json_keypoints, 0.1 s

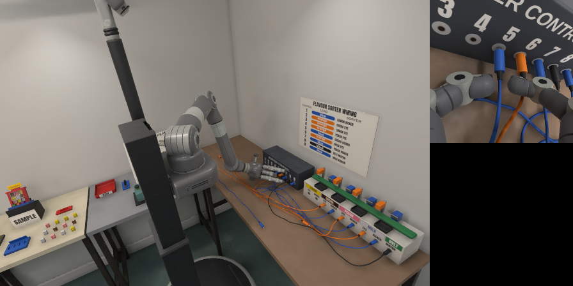R 601 109 36, 82 -34 -46, -10 -88 47, 13, tips 0 -19 157, 30 109 169, 0 17 160, -30 110 168. Base. Camera -148 -779 882, 36 82 -45, 88 -46 -14
{"arm": {"points": [503.0, 149.7, 91.5, 603.0, 123.1, 28.6, 599.7, 94.5, 43.9], "thumb": [0.0, -18.8, 157.4], "index": [30.3, 108.6, 169.1], "middle": [0.0, 17.1, 160.5], "ring": [-30.3, 110.4, 167.9]}, "base": [0.0, 0.0, 0.000]}

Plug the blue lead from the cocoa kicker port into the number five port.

{"arm": {"points": [503.2, 150.0, 91.6, 603.0, 123.3, 28.4, 599.7, 94.6, 43.7], "thumb": [0.0, -18.7, 157.5], "index": [30.3, 122.6, 158.1], "middle": [0.0, 16.5, 160.4], "ring": [-30.3, 123.4, 157.9]}, "base": [0.1, 0.0, 0.000]}
